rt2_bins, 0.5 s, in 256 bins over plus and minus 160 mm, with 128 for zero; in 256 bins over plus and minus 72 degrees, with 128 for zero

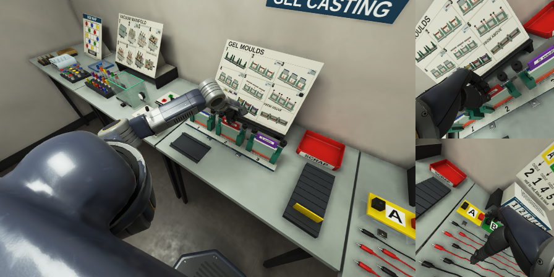R 452 -360 203, 0 0 -100, 100 0 0, 96, tips 15 -12 123, 21 106 124, 4 106 125, -13 107 122, -28 104 102. L 573 285 129, 6 1 -100, -100 2 -6, 0, tips 15 -40 125, 24 -55 125, 6 -54 126, -10 -42 56, -22 -42 51. Base. Head 37 49. Camera 95 47 617, 52 40 -75, 60 -80 0

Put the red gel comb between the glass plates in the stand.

0 128 128 128 128 128 128 0 128 128 128 128 128 128 128 128 128 128 128 128 128 128 128 128 128 128 128 128 128 209 128 139 128 128 118 128 128 119 128 128 130 130 128 129 130 128 128 128 128 128
